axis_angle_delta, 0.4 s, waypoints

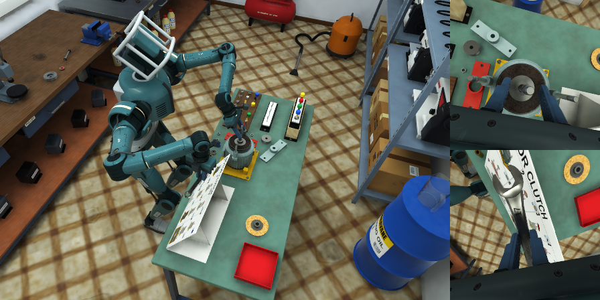R 430 -346 1101, 0 0 -100, 98 -20 0, 17. L 501 45 997, 49 -1 -87, -3 -100 0, 48. Base. Camera 699 -1061 2150, -16 63 -76, 96 29 4

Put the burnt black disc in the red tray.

right position: 0.0 0.0 0.1; gripper: 0.0
left position: 0.1 -0.1 -5.2; rotation: -0.49 0.56 -0.67 0.1
base: 0.0 0.0 0.0
